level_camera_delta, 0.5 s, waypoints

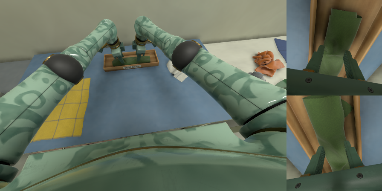R -38 452 544, -20 97 16, 13 19 -97, 42. L -143 452 524, 13 97 21, -16 -19 97, 42. Base. Camera 1366, 0 88 47, 100 0 0

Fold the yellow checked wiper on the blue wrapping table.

R512456483500500500500 L494457480500500500500 B500500500
